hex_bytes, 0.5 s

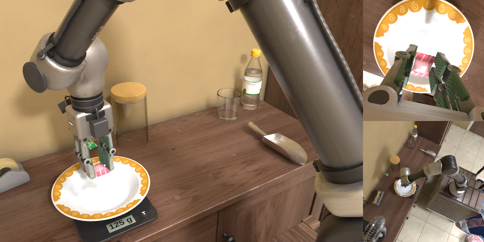R -187 457 600, -1 100 1, 77 0 64, 33. Camera 570, 0 50 87, 100 -1 0

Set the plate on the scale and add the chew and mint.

6A8818AE97E97FF93AB8F
